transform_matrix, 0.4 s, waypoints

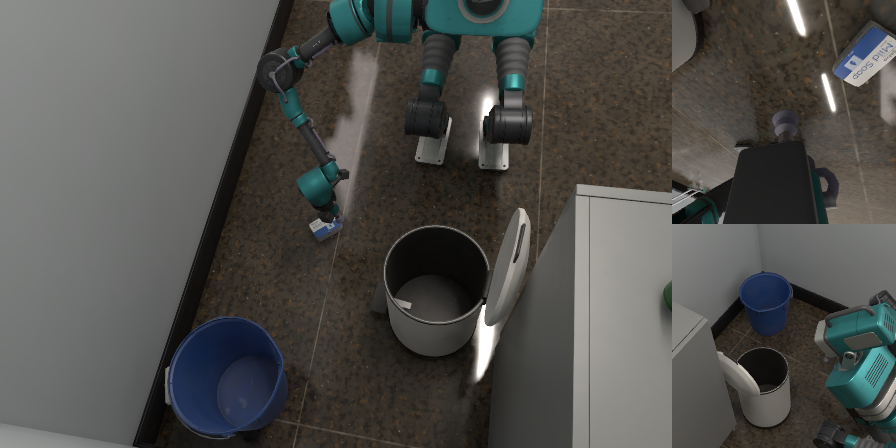R 424 -312 196, 1 27 -96, -19 -94 -27, 40. Camera 1072 -13 1546, -42 -20 -89, -19 97 -13
matrix: 0.983 -0.185 0.010 0.424 -0.181 -0.945 0.273 -0.312 -0.041 -0.270 -0.962 0.196; gripper: 0.040

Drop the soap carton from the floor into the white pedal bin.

matrix: 0.977 -0.211 0.010 0.367 -0.211 -0.976 0.059 -0.396 -0.003 -0.060 -0.998 0.095
